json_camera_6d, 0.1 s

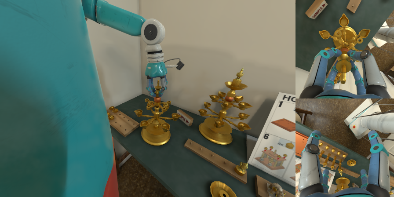R 248 208 -26, 0 88 47, -57 -39 72, 126, tips 0 -73 123, 72 0 123, 0 72 123, -72 0 123. L 42 -24 419, 10 88 46, 54 34 -77, 22, tips 0 17 123, 19 0 123, 0 -18 123, -17 0 122. Base. Head 60 28. Camera 422, 0 -88 -47
{"right": {"position": [0.248, 0.208, -0.026], "rotation": [-0.821, 0.274, -0.501, -0.571, -0.386, 0.725], "gripper": 0.126, "thumb": [0.000, -0.073, 0.123], "index": [0.072, 0.000, 0.123], "middle": [0.000, 0.072, 0.123], "ring": [-0.072, 0.000, 0.123]}, "left": {"position": [0.042, -0.024, 0.419], "rotation": [0.832, -0.333, 0.443, 0.545, 0.340, -0.767], "gripper": 0.022, "thumb": [0.000, 0.017, 0.123], "index": [0.019, 0.000, 0.123], "middle": [0.000, -0.018, 0.123], "ring": [-0.017, 0.000, 0.122]}, "base": [0.000, 0.000, 0.000], "head": [1.048, 0.492]}

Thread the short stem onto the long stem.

{"right": {"position": [0.248, 0.208, -0.026], "rotation": [-0.821, 0.275, -0.500, -0.571, -0.386, 0.725], "gripper": 0.126, "thumb": [0.000, -0.073, 0.123], "index": [0.072, 0.000, 0.123], "middle": [0.000, 0.072, 0.123], "ring": [-0.072, 0.000, 0.123]}, "left": {"position": [0.041, -0.025, 0.420], "rotation": [0.985, -0.146, 0.096, 0.149, 0.411, -0.899], "gripper": 0.007, "thumb": [0.001, 0.004, 0.117], "index": [-0.002, -0.001, 0.112], "middle": [0.004, 0.002, 0.113], "ring": [-0.001, -0.001, 0.114]}, "base": [0.000, 0.000, 0.000], "head": [1.048, 0.493]}
